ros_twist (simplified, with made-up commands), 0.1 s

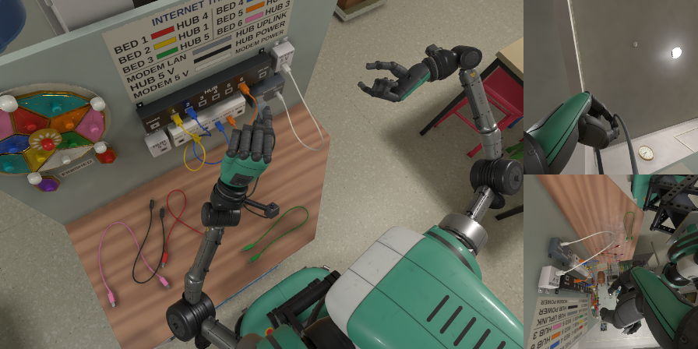R 517 -309 457, 66 74 13, -33 44 -84, 17, tips 15 24 124, 15 70 125, 7 43 75, -10 40 66, -22 39 59. L 482 39 598, 68 -63 37, 47 -1 -88, 1, tips 16 -35 124, 16 -58 126, 6 -45 63, -10 -43 56, -22 -42 51. Base. Camera 237 261 1099, 28 -29 -92, -55 -83 9

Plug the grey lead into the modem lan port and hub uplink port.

right_twist: {linear: {x: 0.000, y: 0.000, z: 0.000}, angular: {x: 0.00, y: 0.00, z: 0.00}}
right_gripper: {position: 0.017}
right_thumb: {thumb_x: 0.000, thumb_y: 0.000, thumb_z: 0.000}
right_index: {index_x: 0.000, index_y: 0.000, index_z: 0.000}
right_middle: {middle_x: 0.000, middle_y: 0.000, middle_z: 0.000}
right_ring: {ring_x: 0.000, ring_y: 0.000, ring_z: 0.000}
right_little: {little_x: 0.000, little_y: 0.000, little_z: 0.000}
left_twist: {linear: {x: -0.047, y: -0.101, z: -0.005}, angular: {x: 0.00, y: 0.00, z: 0.00}}
left_gripper: {position: 0.000}
left_thumb: {thumb_x: 0.000, thumb_y: 0.000, thumb_z: 0.000}
left_index: {index_x: 0.000, index_y: 0.000, index_z: 0.000}
left_middle: {middle_x: 0.000, middle_y: 0.000, middle_z: 0.000}
left_ring: {ring_x: 0.000, ring_y: 0.000, ring_z: 0.000}
left_little: {little_x: 0.000, little_y: 0.000, little_z: 0.000}
cmd_vel: {linear: {x: 0.000, y: 0.000}, angular: {z: 0.00}}
